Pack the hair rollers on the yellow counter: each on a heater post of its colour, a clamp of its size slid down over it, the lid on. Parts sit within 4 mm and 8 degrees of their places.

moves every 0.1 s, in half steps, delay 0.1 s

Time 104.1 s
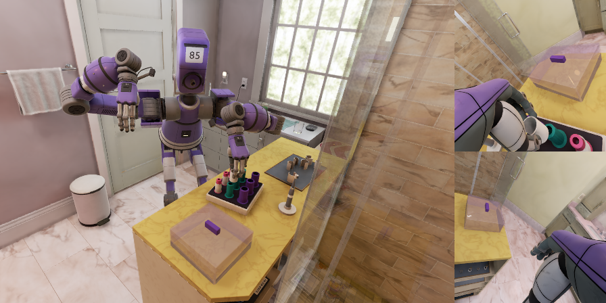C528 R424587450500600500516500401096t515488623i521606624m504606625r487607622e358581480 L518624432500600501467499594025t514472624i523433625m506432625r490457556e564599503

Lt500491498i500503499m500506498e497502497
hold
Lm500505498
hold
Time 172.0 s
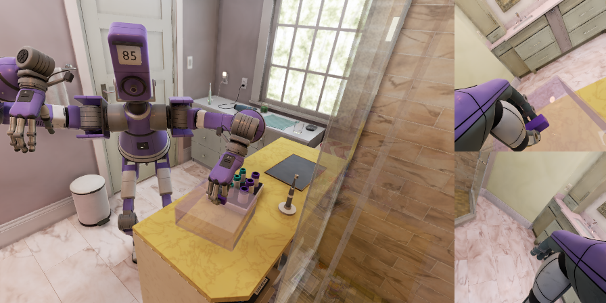C528 R373587405500600500512500401096t515488623i521606624m504606625r487607622e308581437 L506614388500600500542500591011t515466624i524440625m506441625r490458556e531591479

L516482549500462500500
L516490551502462501500
L516492551502462501500
L516496549500462500500e512494553
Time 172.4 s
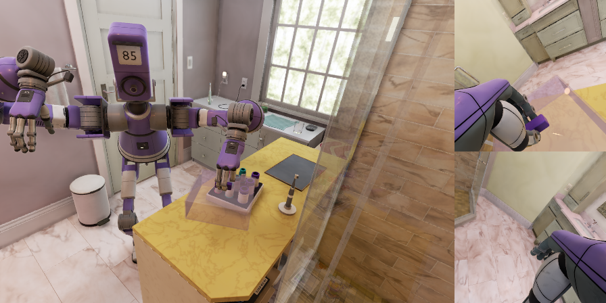C528 R373587405500600500512500401096t515488623i521606624m504606625r487607622e308581437 L509610399500600500516500599011t515466624i524440625m506441625r490458556e535591490

L516496549500462500500
L518496550500462500500
L518498550502462501500
L518498550502462501500
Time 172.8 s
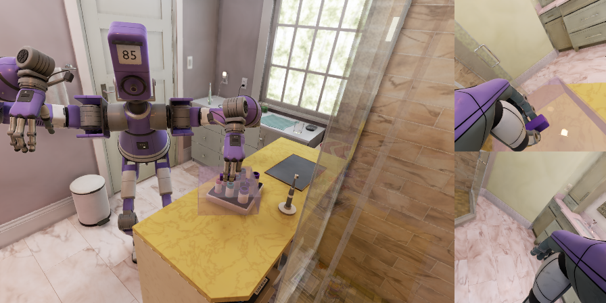C528 R373587405500600500512500401096t515488623i521606624m504606625r487607622e308580438 L513610409500600499488501599011t515466624i524440625m506441625r490458556e537590499

L518496550501462498500t500484494r500499500
L516496549501462498500
L516498549500462500500
L518498550500462500500
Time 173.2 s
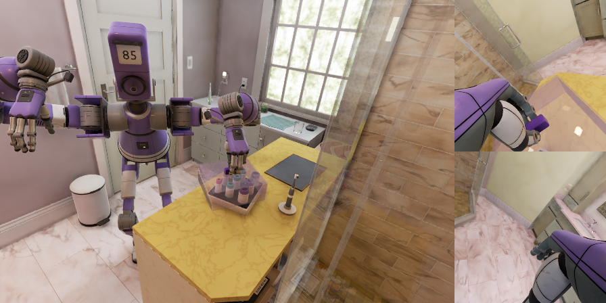C528 R373587405500600500512500401096t515488623i521606624m504606625r487607622e308580438 L516610419500600500461500592011t515466624i524440625m506440625r490457556e537591506

L518498550500462500500
L516498549502462501500
L516498549502462501500
L516498549503462500500
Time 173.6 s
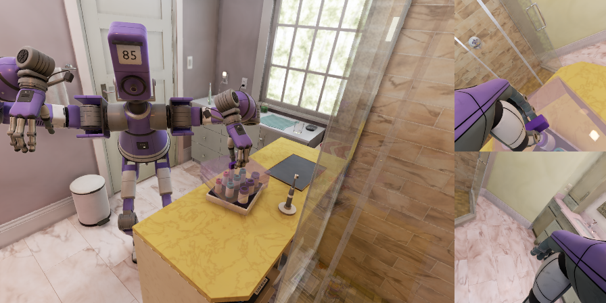C528 R373587405500600500512500401096t515488623i521606624m504606625r487607622e308580438 L520610430500600499437500578011t515466624i524440625m506440625r490457556e538592511

L516498551501462498500
L516498551501462498500
L515500547500464500500
L514502539502470501500
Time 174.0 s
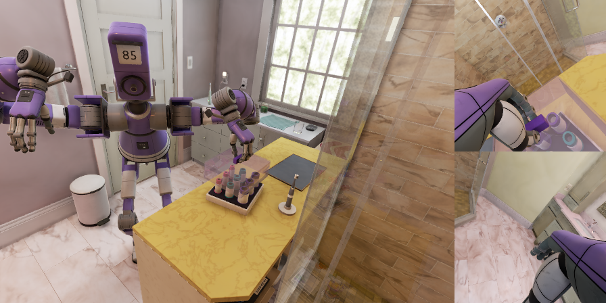C528 R373587405500600500512500401096t515488623i521606624m504606625r487607622e308580438 L524610440500600500419500558011t515466624i524440625m506440625r490457556e538593515

L511504530502476501500
hold
L502500504501496498500
hold
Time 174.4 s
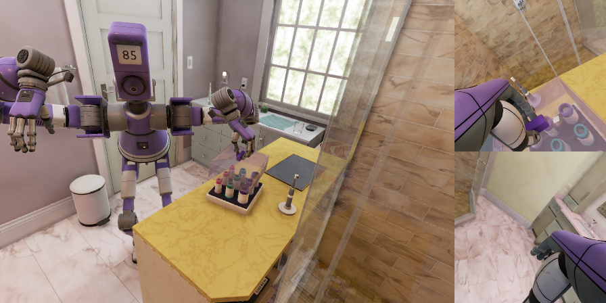C528 R373587405500600500512500401096t515488623i521606624m504606625r487607622e308580438 L525611445500600500411500546011t515466624i524440625m506440625r490457556e538594516

hold
hold
L498514499t502484495i498508497
L497528497500498500500
